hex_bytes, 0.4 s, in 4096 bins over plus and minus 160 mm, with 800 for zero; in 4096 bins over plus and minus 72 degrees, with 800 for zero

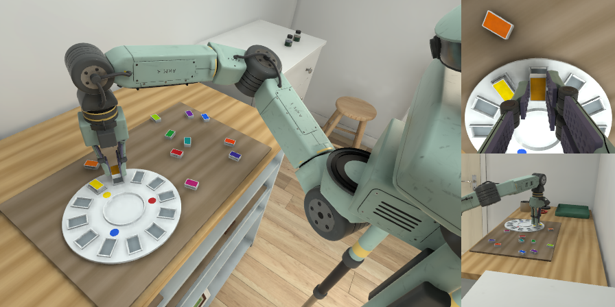R -220 480 444, 0 100 0, 90 0 44, 19. Base. Camera 543, 8 67 74, 99 -12 0

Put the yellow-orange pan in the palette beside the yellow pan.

7FE8058DC800800800E34800800800
